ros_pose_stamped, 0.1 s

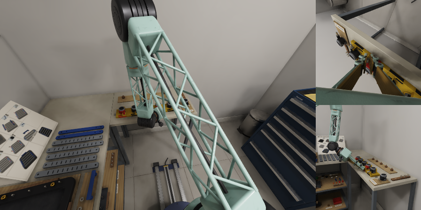R 763 41 45, 70 -41 -58, 0 82 -57, 9. Base. Camera 62 196 780, 72 -13 -68, -17 -99 0
pose: {position: {x: 0.7632, y: 0.0408, z: 0.0447}, orientation: {x: -0.113, y: 0.882, z: -0.279, w: 0.364}}
gripper: {position: 0.0088}
base: {forward: 0.0000, left: 0.0000, turn_left: 0.000}

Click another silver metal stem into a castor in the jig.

pose: {position: {x: 0.7641, y: 0.0408, z: 0.0448}, orientation: {x: -0.114, y: 0.882, z: -0.279, w: 0.364}}
gripper: {position: 0.0231}
base: {forward: 0.0001, left: 0.0000, turn_left: 0.000}
